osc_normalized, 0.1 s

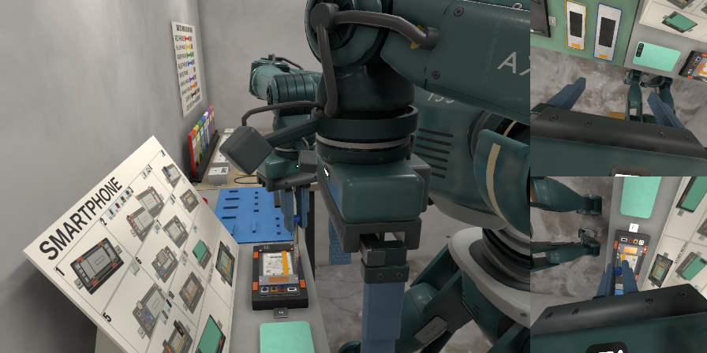R 325 20 963, -1 -1 -100, 93 38 -1, 13. L 301 315 1051, 0 0 -100, 0 -100 0, 110. Base. Camera 368 562 1248, 1 -94 -35, -100 1 -5

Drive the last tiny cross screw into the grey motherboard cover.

[0.000, -0.001, 0.014, 0.000, 0.000, 0.000, 1.00, 0.000, 0.000, 0.000, 0.000, 0.000, 0.000, -1.00, 0.000, 0.000, 0.000]
